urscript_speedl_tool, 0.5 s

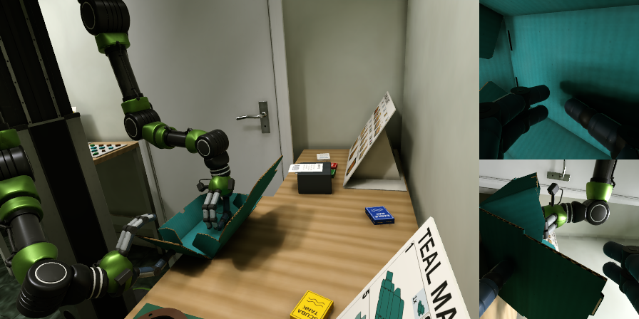R -242 361 591, 61 -19 77, -27 -96 -2, 90, tips 0 -55 145, 12 52 147, -12 52 147. L -121 423 721, -19 76 -62, 43 64 64, 15, tips 0 14 144, 12 -18 146, -12 -18 146. Base. Camera 1247, -4 31 95, 99 13 0

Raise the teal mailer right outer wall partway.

speedl(in_tool([0.002, 0.012, 0.066, -0.02, 0.40, -0.03]), a=5) # right
rq_move(83) # right
set_thumb([0.000, 0.002, 0.000]) # right
set_index([0.000, 0.000, 0.000]) # right
set_middle([0.000, 0.000, 0.000]) # right
speedl(in_tool([-0.001, 0.000, 0.001, 0.00, 0.00, 0.00]), a=5) # left
rq_move(147) # left
set_thumb([0.000, 0.000, 0.000]) # left
set_index([0.000, 0.000, 0.000]) # left
set_middle([0.000, 0.000, 0.000]) # left
set_base([0.000, 0.000, 0.000])
